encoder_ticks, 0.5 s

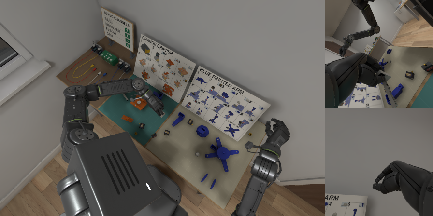R joints 12 33 2 121 20 -42 48, 585 -278 392, 76 37 -54, 65 -37 67, 0, tips 13 31 104, 13 47 105, 5 37 62, -8 33 55, -18 33 50. L joints 42 60 -63 98 126 -58 -102, 429 174 172, 14 -39 -91, 30 89 -34, 6, tips 13 -30 104, 20 -48 105, 6 -48 106, -8 -35 47, -18 -35 43. Torso joints 843. Base. Camera 140 -98 1049, 33 29 -90, 60 -80 -4
2179,2420,2075,3426,2271,1575,2598,0,13,31,104,13,47,105,5,37,62,-8,33,55,-18,33,50,2523,2733,1334,3158,3485,1386,886,6,13,-30,104,20,-48,105,6,-48,106,-8,-35,47,-18,-35,43,843,0,0,2048

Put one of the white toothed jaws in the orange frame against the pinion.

2179,2420,2075,3426,2270,1575,2598,0,12,31,104,13,47,105,5,37,62,-8,33,56,-18,33,50,2595,2831,1287,3074,3372,1309,1057,0,14,-42,100,19,-42,103,5,-42,102,-8,-35,48,-18,-35,43,843,0,0,2048
